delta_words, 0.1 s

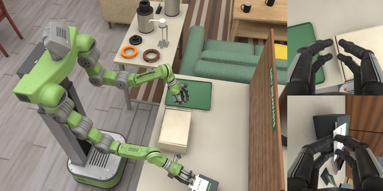R 166 1396 513, 80 45 -41, 40 -89 -20, 0, tips 19 -5 146, 18 7 146, -18 6 146, -18 -6 145. L 166 1291 983, 47 85 -25, -46 -1 -89, 10, tips 18 14 146, 18 -12 146, -18 -13 146, -18 13 146. Base. Camera 1477, -5 78 63, 100 7 0

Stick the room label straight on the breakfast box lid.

R left 3 up 6 away 2 tipaway 0t500516491i500477487m500477486r500519490 L right 0 tipaway 0 open 2t500500501i500498501m500499501r500502501 B500500500
